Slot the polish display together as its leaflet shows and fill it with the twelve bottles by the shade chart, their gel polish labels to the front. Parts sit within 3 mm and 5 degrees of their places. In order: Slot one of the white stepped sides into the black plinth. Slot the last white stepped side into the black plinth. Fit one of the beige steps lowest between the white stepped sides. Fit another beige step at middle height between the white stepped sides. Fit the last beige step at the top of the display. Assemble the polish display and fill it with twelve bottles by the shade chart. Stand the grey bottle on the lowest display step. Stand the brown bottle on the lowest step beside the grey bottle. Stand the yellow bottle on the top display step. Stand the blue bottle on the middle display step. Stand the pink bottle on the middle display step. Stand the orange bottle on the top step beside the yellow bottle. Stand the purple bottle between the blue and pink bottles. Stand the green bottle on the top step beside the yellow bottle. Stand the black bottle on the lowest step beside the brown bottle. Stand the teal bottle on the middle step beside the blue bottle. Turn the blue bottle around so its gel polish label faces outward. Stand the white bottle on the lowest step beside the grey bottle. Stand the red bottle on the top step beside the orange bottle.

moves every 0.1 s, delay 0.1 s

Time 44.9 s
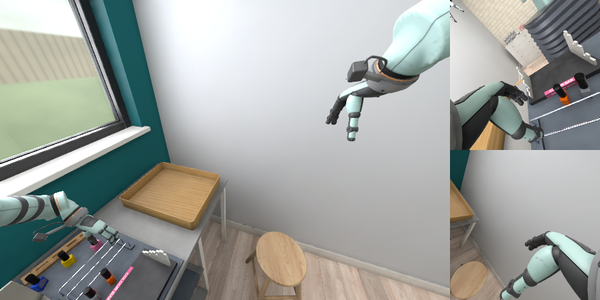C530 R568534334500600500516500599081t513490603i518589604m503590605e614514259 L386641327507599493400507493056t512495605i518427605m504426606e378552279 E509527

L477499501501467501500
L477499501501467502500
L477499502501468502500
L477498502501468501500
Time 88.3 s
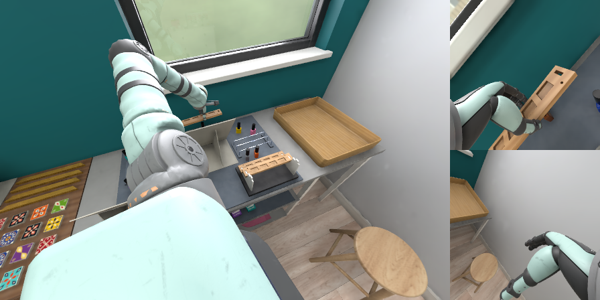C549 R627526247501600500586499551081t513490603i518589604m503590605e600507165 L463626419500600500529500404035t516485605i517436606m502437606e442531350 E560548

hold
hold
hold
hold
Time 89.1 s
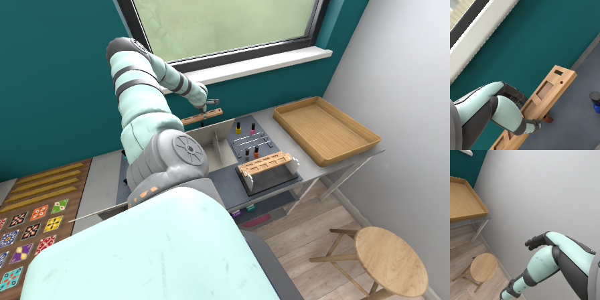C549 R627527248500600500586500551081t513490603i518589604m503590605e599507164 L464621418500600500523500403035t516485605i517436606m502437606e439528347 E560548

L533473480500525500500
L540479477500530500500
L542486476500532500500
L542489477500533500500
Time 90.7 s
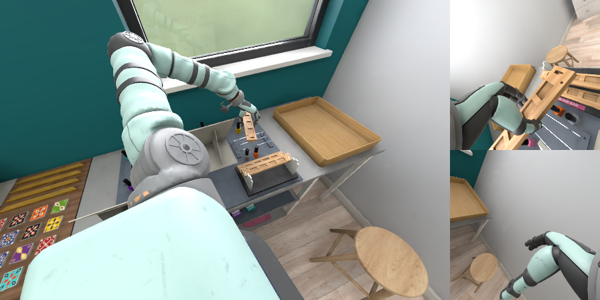C549 R627527248500600500586500551081t513490603i518589604m503590605e598507165 L521609376500600503401500515035t516485605i517436606m502437606e443529350 E560548

L516505461500533499500
L516506460499533500500
L516506460499533500500e522512511
L517508458500533500500e525513511
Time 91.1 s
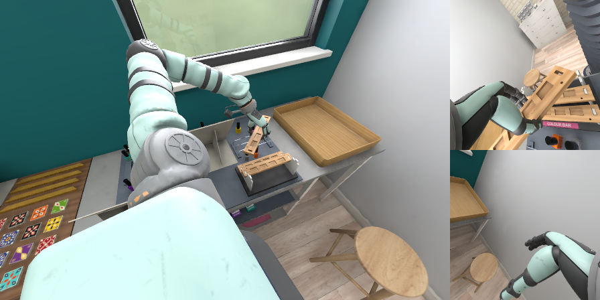C549 R627527248500600500586500551081t513490603i518589604m503590605e598507165 L529613360502600502421500561035t516485605i517436606m502437606e451534354 E560548

L518511456500533500500e528515511
L517517457500532499500
L515523461500529499500
L510527473500522500500
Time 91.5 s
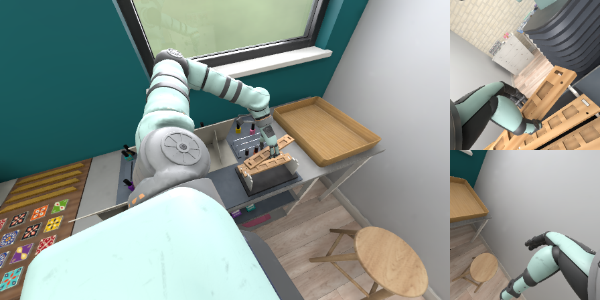C549 R627527248500600500586500551081t513490603i518589604m503590605e598507165 L536621342504600501459500591035t516485605i517436606m502437606e464543359 E560548

L505525487500514500500
L501515495500507500500
L499505497500503500500
hold
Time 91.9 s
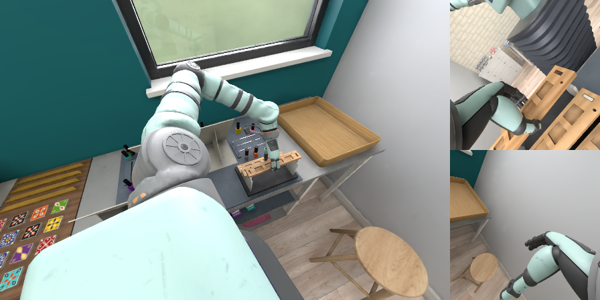C549 R627527247500600500586500551081t513490603i518589604m503590605e598507164 L538629338503600500472500596035t516485605i517436606m502437606e469549359 E560548

hold
hold
hold
hold
hold
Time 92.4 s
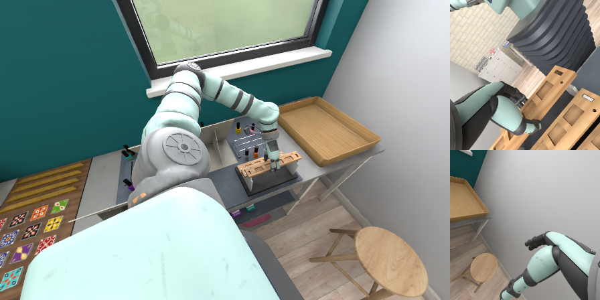C549 R627527247500600500586500551081t513490603i518589604m503590605e598507165 L538629338503600501472500596035t516485605i517436606m502437606e470549360 E560548

L499498500
hold
hold
L500499499
hold
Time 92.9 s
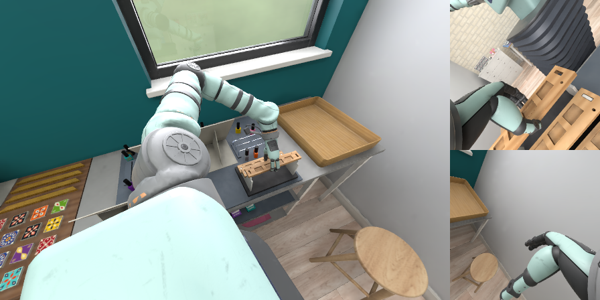C549 R627527247500600500586500551081t513490603i518589604m503590605e598507165 L538629338503600501472500596035t516485605i517436606m502437606e470549360 E560548

hold
L502501496501500499500
L503504493501501499500
L502504495
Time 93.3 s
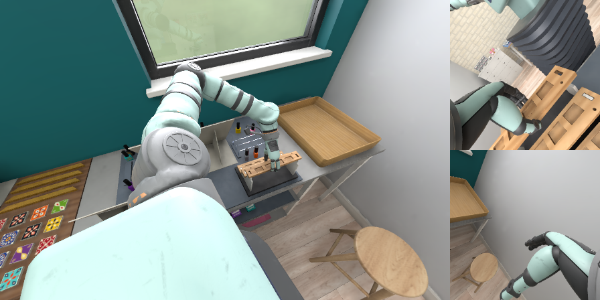C549 R627527247500600500586500551081t513490603i518589604m503590605e598507165 L538630337504600501472500596035t516485605i517436606m502437606e471550360 E560548

L501504498
L500505498
L499506499
L499506499
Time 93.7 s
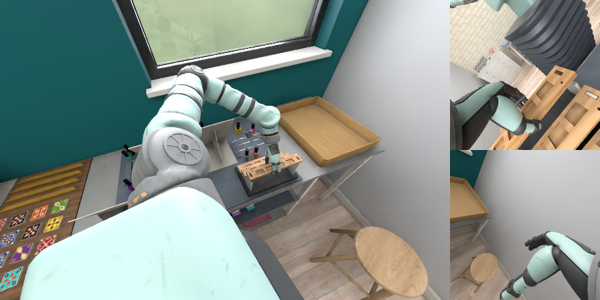C549 R627527247500600500586500551081t513490603i518589604m503590605e598507165 L539633337504600501473500596035t516485605i517436606m502437606e472552360 E560548

L499505499
L499503499
hold
L500499499
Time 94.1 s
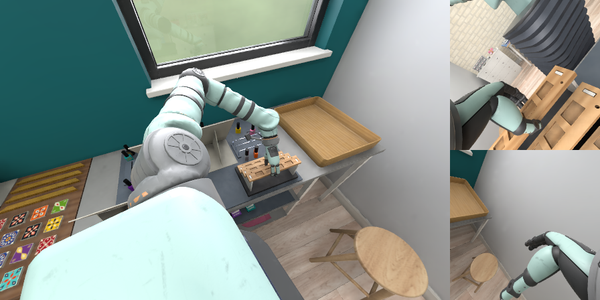C549 R627527247500600500586500551081t513490603i518589604m503590605e598507165 L539635337504600501473500596035t516485605i517436606m502437606e472553360 E560548

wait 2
Lt498497500i501500500m501500500
L499498499t499499500i501500500
Lt500501500i500499500m500499500
hold
Lt500501500i499499500m499499500
Lt500502500i500498500m500498500
Lt499505500i500494500m500495500
Lt498507499i500493499m501493499
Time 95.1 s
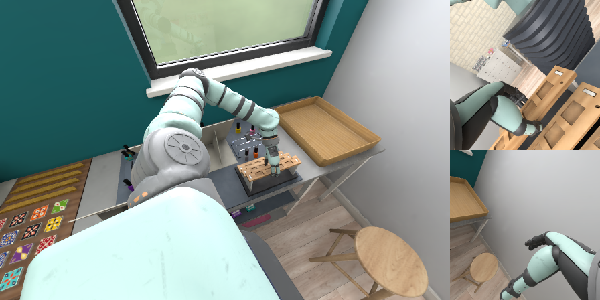C549 R627527247500600500586500551081t513490603i518589604m503590605e598507165 L539635337504600501473500596041t516488605i517433606m502434606e472553360 E560548

Lt497505499i501495499
Li501499500
L500496499
L500489499t499500500
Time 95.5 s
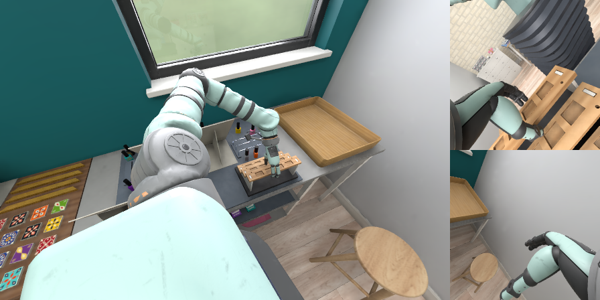C549 R627527247500600500586500551081t513490603i518589604m503590605e598507165 L539635337504600501473500596053t514493604i518428605m503428605e472553360 E560548

L499481499
L499474499e496484500
L499471499e496483500
L499474499e496487499
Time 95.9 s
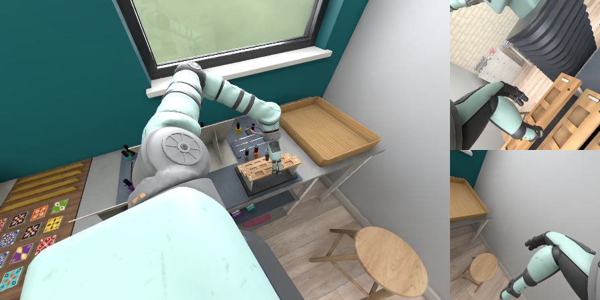C549 R627527247500600500586500551081t513490603i518589604m503590605e598507165 L539626337504600502473500596053t513493604i518428606m503428605e470548360 E560548

L500481499
L500490500
hold
hold
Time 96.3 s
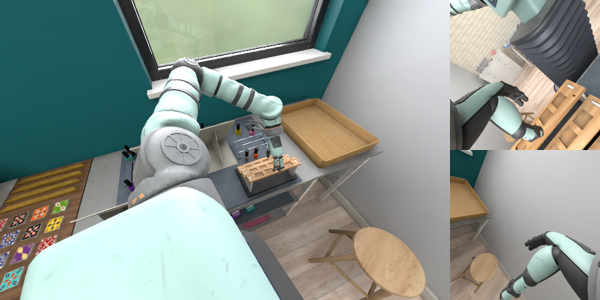C549 R627528248500600500586500551081t513490603i518589604m503590605e599508165 L539622337504600501473500596053t513493604i518428606m503428605e469546360 E560548

hold
L499498499 B503500500
B511498500
B524495500
